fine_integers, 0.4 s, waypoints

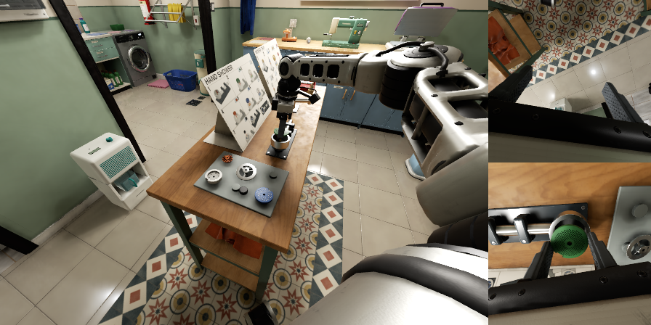R 544 -411 105, 0 0 -100, -76 65 0, 55. L 322 292 277, 0 0 -100, 0 100 0, 110. Base. Head -27 43. Camera 114 -38 453, 65 -33 -68, -45 -89 0
54359,-41134,10521,13117,-28522,15,5481,32248,29175,27712,-3,31411,-3,11000,0,0,0,-4714,7492

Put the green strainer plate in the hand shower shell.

54356,-41144,9492,13117,-28521,15,4872,32243,29175,27714,-2,31410,-2,11000,-5,0,-2,-4712,7491
